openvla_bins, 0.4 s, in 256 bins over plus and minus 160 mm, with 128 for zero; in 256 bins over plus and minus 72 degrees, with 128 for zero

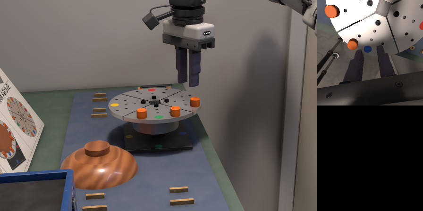R 63 -57 1019, 3 94 34, -62 -25 74, 25. Camera 446, -3 -94 -35

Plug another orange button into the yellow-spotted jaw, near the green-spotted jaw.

100 103 200 128 128 128 77
